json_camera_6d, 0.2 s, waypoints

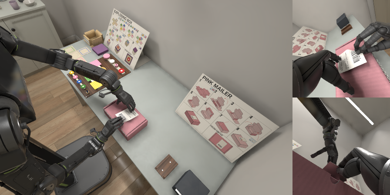R -147 114 832, 69 -45 57, 24 -60 -77, 0, tips 12 33 104, 15 40 105, 4 43 104, -10 37 101, -23 40 92. L -125 55 871, -10 54 83, -88 -44 18, 81, tips 12 8 104, 18 -87 105, 4 -87 105, -11 -88 102, -23 -86 87. Base. Camera 858, 5 -57 -82
{"right": {"position": [-0.147, 0.114, 0.832], "rotation": [-0.683, -0.664, 0.304, 0.238, -0.596, -0.767], "gripper": 0.000, "thumb": [0.012, 0.033, 0.104], "index": [0.015, 0.040, 0.105], "middle": [0.004, 0.043, 0.104], "ring": [-0.010, 0.037, 0.101], "little": [-0.023, 0.040, 0.092]}, "left": {"position": [-0.125, 0.055, 0.871], "rotation": [-0.469, 0.712, -0.523, -0.877, -0.444, 0.182], "gripper": 0.081, "thumb": [0.012, 0.008, 0.104], "index": [0.018, -0.087, 0.105], "middle": [0.004, -0.087, 0.105], "ring": [-0.011, -0.088, 0.102], "little": [-0.023, -0.086, 0.087]}, "base": [0.000, 0.000, 0.000]}

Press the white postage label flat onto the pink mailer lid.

{"right": {"position": [-0.146, 0.114, 0.832], "rotation": [-0.680, -0.667, 0.305, 0.239, -0.595, -0.768], "gripper": 0.000, "thumb": [0.016, 0.049, 0.098], "index": [0.016, 0.031, 0.102], "middle": [0.004, 0.039, 0.102], "ring": [-0.010, 0.036, 0.100], "little": [-0.023, 0.040, 0.092]}, "left": {"position": [-0.125, 0.056, 0.872], "rotation": [-0.469, 0.712, -0.523, -0.877, -0.445, 0.182], "gripper": 0.080, "thumb": [0.012, 0.008, 0.104], "index": [0.018, -0.087, 0.105], "middle": [0.004, -0.087, 0.105], "ring": [-0.011, -0.088, 0.102], "little": [-0.024, -0.086, 0.086]}, "base": [0.000, 0.000, 0.000]}
